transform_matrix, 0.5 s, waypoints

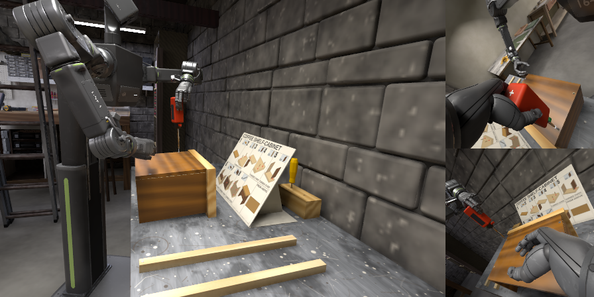R 283 -280 248, -47 85 -22, 88 45 -13, 30, tips 12 18 104, 18 61 105, 3 61 106, -10 62 102, -23 63 92. L 351 -14 370, -2 -2 -100, 3 100 -2, 30, tips 36 -19 102, 15 -66 105, 4 -57 103, -9 -36 47, -18 -35 42. Base. Camera 605 -1073 406, -6 98 -19, 100 7 5
right matrix: 0.011 0.881 -0.472 0.283 0.256 0.454 0.854 -0.280 0.967 -0.131 -0.220 0.248; gripper: 0.030; thumb: 0.012 0.018 0.104; index: 0.018 0.061 0.105; middle: 0.003 0.061 0.106; ring: -0.010 0.062 0.102; little: -0.023 0.063 0.092
left matrix: -1.000 0.026 -0.018 0.351 0.026 0.999 -0.018 -0.014 0.017 -0.019 -1.000 0.370; gripper: 0.030; thumb: 0.036 -0.019 0.102; index: 0.015 -0.066 0.105; middle: 0.004 -0.057 0.103; ring: -0.009 -0.036 0.047; little: -0.018 -0.035 0.042
base: 0.000 0.000 0.000

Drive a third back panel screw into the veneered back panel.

right matrix: 0.011 0.882 -0.472 0.283 0.257 0.454 0.853 -0.280 0.966 -0.131 -0.222 0.248; index: 0.017 0.061 0.106
left matrix: -0.999 0.026 -0.018 0.350 0.026 0.999 -0.019 -0.012 0.018 -0.019 -1.000 0.368; gripper: 0.015; thumb: 0.029 -0.047 0.092; index: 0.016 -0.051 0.103; middle: 0.004 -0.047 0.099; little: -0.018 -0.035 0.043
